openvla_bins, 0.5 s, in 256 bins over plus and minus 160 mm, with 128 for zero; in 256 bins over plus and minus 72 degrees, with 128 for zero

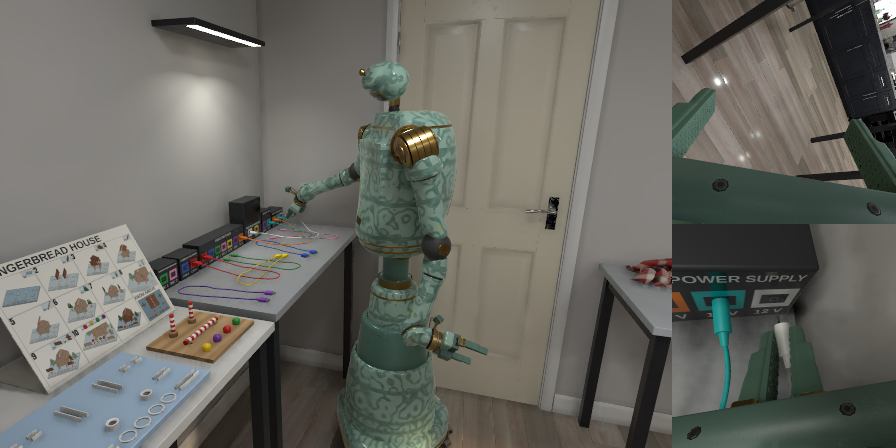R -252 -46 2206, -52 55 65, 27 -61 74, 11. L 442 419 1326, 94 35 -5, 15 -52 -84, 110. Base. Camera 1437, 1 -97 -26

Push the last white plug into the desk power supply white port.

120 126 127 128 128 129 1 128 128 128 128 128 128 255 128 128 128
